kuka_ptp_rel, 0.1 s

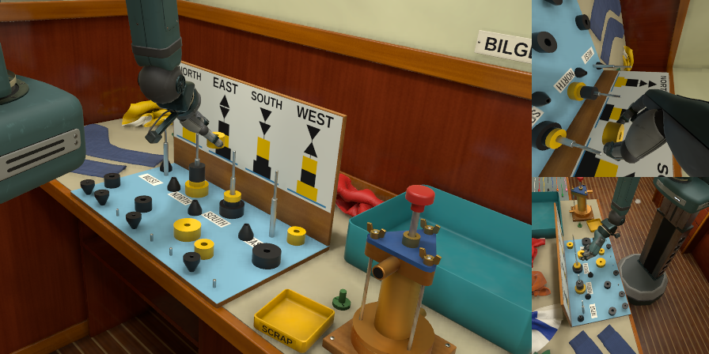R joints -7 57 112 -44 -59, 647 48 1010, 54 -45 -71, 65 76 1, 19, tips 15 23 125, 15 71 125, 6 45 63. Torso joints 868. Camera -267 -483 1400, 83 37 -41, 43 -90 6

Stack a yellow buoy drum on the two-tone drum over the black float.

PTP_REL {A1 0.78, A2 0.37, A3 -1.12, A4 0.77, A5 -0.12}
GRIP(3.9)
